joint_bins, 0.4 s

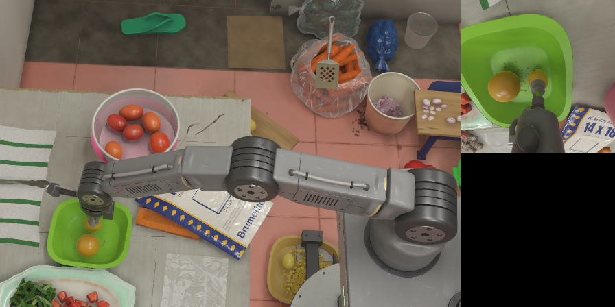R joints 7 76 0 49 2 48 -8, 720 -81 812, 14 0 -99, 0 -100 0, 40. Torso joints 538. Base. Camera 494 601 2426, -4 -47 -88, -100 -1 6

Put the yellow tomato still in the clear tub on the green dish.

128 110 128 142 128 132 128 255 128 128 128 128
